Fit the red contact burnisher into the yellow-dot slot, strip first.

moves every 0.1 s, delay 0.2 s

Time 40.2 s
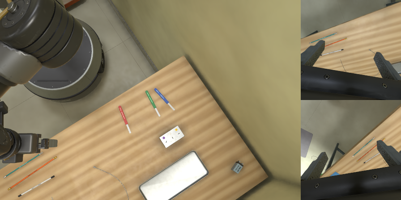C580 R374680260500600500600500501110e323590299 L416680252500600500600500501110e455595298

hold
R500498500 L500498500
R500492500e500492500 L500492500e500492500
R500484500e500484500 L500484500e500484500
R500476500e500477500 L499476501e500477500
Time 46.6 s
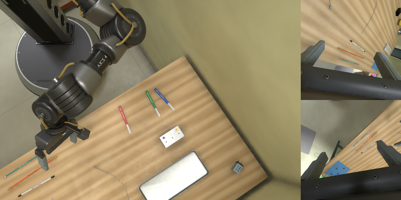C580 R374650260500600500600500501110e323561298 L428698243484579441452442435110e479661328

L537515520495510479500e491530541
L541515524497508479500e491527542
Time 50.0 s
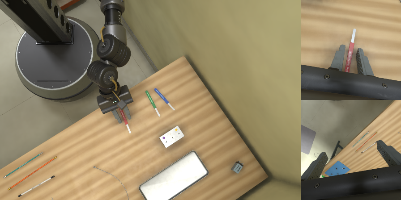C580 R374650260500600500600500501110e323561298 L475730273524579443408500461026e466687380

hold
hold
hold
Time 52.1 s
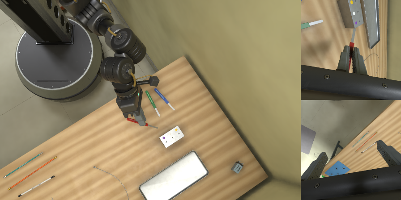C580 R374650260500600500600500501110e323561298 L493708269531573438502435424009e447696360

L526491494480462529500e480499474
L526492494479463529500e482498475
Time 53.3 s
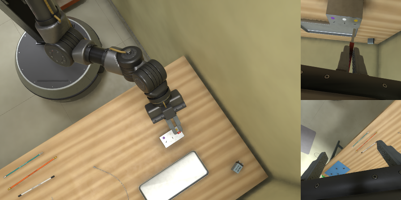C580 R374650260500600500600500501110e323561298 L520703262541563434588491546009e431690328

hold
L500500500
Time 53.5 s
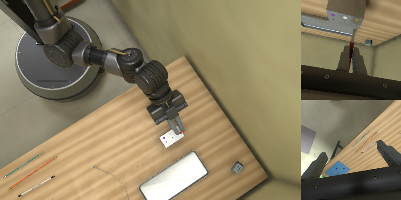C580 R374650260500600500600500501110e323561298 L522704261542562434585499553009e430689327

hold
hold
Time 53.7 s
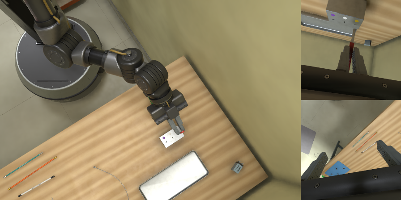C580 R374650260500600500600500501110e323561298 L522704261542562434584500554009e430689326

L500502500
L500503500
L500504500
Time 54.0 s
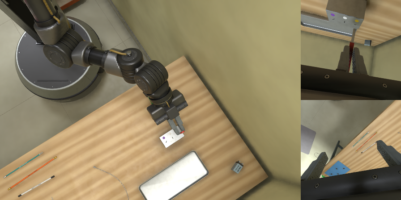C580 R374650260500600500600500501110e323561298 L522704261542562434584500554009e430689327

L500504500
hold
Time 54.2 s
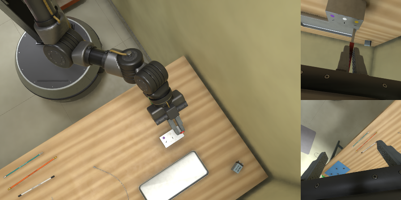C580 R374650260500600500600500501110e323561298 L522705261542562434584500554009e430689327

L499502500
hold
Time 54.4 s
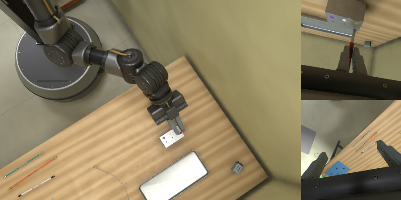C580 R374650260500600500600500501110e323561298 L522706261542562434584500554009e430689327

hold
hold
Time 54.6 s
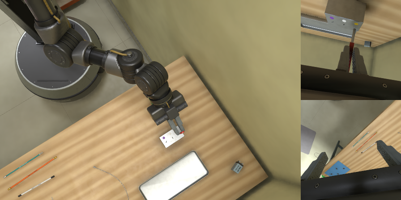C580 R374650260500600500600500501110e323561298 L522706261542562434584500554009e430689327

L500500500
L500501500
L500502500
hold
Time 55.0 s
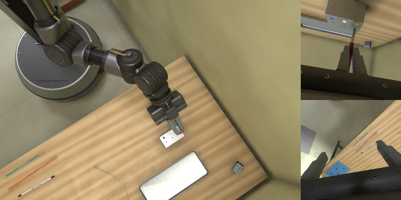C580 R374650260500600500600500501110e323561298 L522706261542562434584500554009e430689327

L500502501
hold
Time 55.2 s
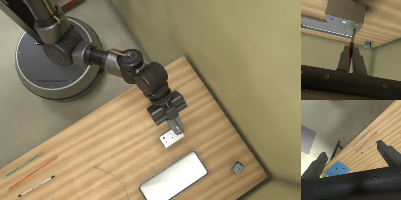C580 R374650260500600500600500501110e323561298 L522707261542562434584500554009e430689327

L500501500
hold
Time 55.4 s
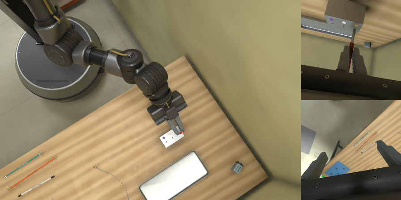C580 R374650260500600500600500501110e323561298 L522707261542562434584500554009e430689328

hold
hold
L499503500
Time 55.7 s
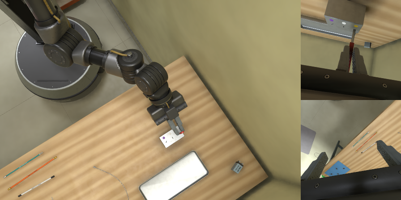C580 R374650260500600500600500501110e323561298 L522707261542562434584500554009e430689328

L499506500
L499510500
L500512500
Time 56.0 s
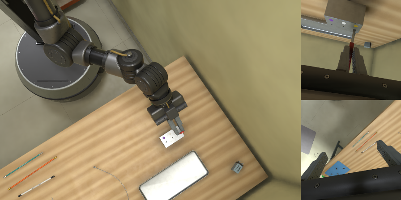C580 R374650260500600500600500501110e323561298 L522708261542562434584500554009e430689328

L500514501
L500513501
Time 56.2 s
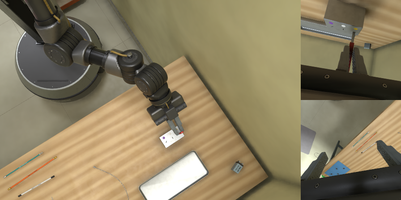C580 R374650260500600500600500501110e323561298 L522709261542562434584500554009e430690328

L500510500
L500507500
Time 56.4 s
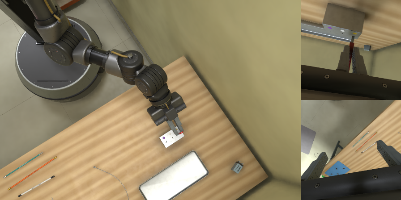C580 R374650260500600500600500501110e323561298 L522712261542561434584500554009e430690329

L500505500
hold
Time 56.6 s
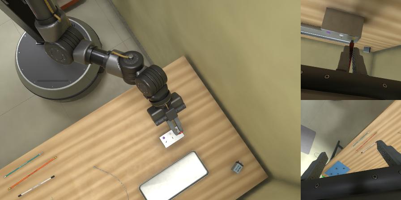C580 R374650260500600500600500501110e323561298 L522715261542562433584500554009e430691330

L499502500
hold
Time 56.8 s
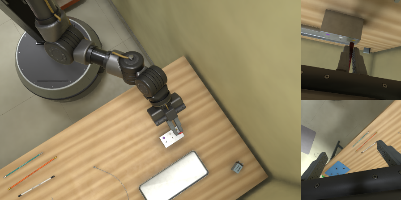C580 R374650260500600500600500501110e323561298 L522716261542562433584500554009e430691330

hold
L500501500501500501521
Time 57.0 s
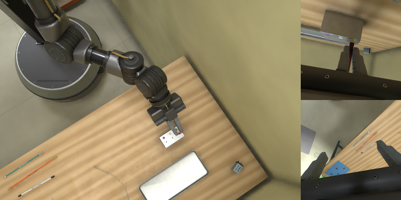C580 R374650260500600500600500501110e323561298 L522716261543561433584500554009e430691330

R500500500
hold
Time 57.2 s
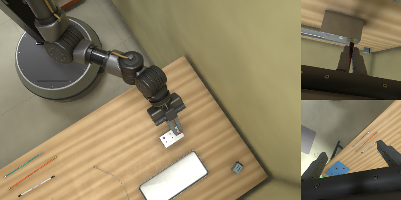C580 R374650260500600500600500501110e323561298 L522716261543561433584500554009e430691330

L499499501500500500540
L497494504500500500528
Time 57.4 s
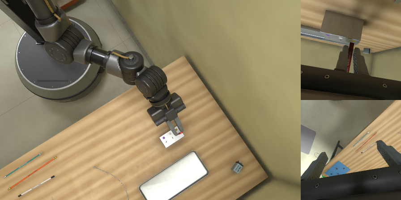C580 R374650260500600500600500501110e323561298 L522716261542562434584500554020e430691330

L494490508500500500538e492499496
L491483514
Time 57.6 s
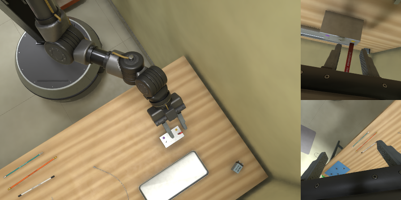C580 R374650260500600500600500501110e323561298 L522716261542562434584500554049e430691330

L488478519
L487475522
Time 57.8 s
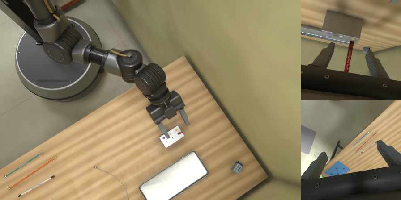C580 R374650260500600500600500501110e323561298 L521713263542562434584500554076e428691330

L486475521
L489479517
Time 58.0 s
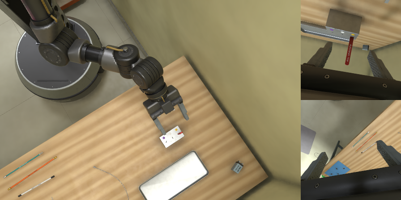C580 R374650260500600500600500501110e323561298 L519710266542562434584500554079e425691329

L492485512
L496492506
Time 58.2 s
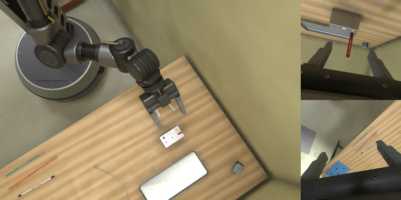C580 R374650260500600500600500501110e323561298 L515704271542562434584500554079e422690326

hold
hold
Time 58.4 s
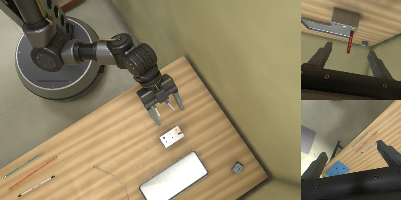C580 R374650260500600500600500501110e323561298 L514702273542562434584500554079e421688323

hold
hold
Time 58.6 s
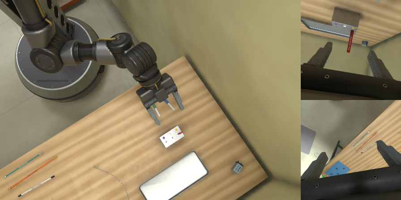C580 R374650260500600500600500501110e323561298 L514701274542562434584500554079e420687322

hold
hold
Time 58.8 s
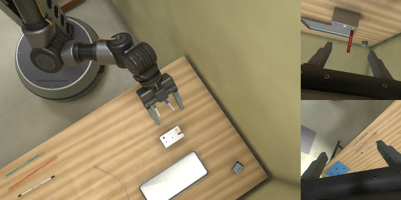C580 R374650260500600500600500501110e323561298 L514701274542562434584500554079e420687322

hold
hold
